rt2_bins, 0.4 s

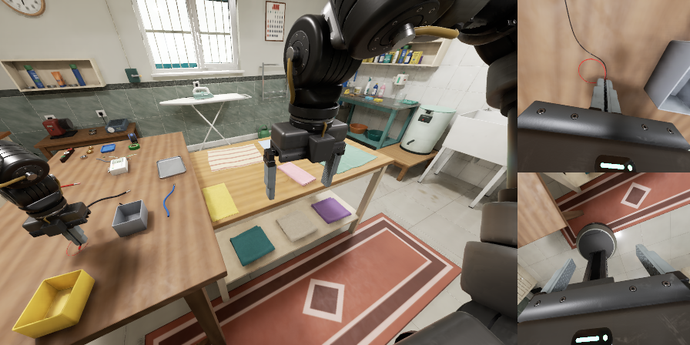R 337 -180 299, 0 0 -100, 0 -100 0, 110. L 586 402 39, 0 0 -100, 14 -99 0, 2. Base. Camera 113 -26 507, 79 -25 -57, -30 -95 0

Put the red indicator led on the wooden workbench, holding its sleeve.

0 128 128 128 128 128 128 0 128 128 112 128 128 128 247 128 128 128
